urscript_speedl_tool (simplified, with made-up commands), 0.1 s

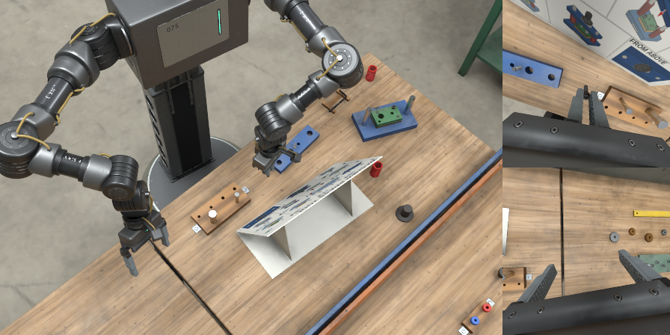R -251 1407 508, 12 91 -40, -58 -26 -77, 110. L 70 1556 849, 1 100 0, -61 0 -80, 11. Base. Camera 1679, 1 88 48, 100 -1 0

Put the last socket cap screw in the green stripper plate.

right: speedl(in_tool([0.000, 0.000, 0.000, 0.00, 0.00, 0.00]), a=5)
right: rq_move(0)
left: speedl(in_tool([0.123, -0.159, -0.051, 0.01, 0.02, -0.55]), a=5)
left: rq_move(255)
set_base([0.000, 0.000, 0.00])
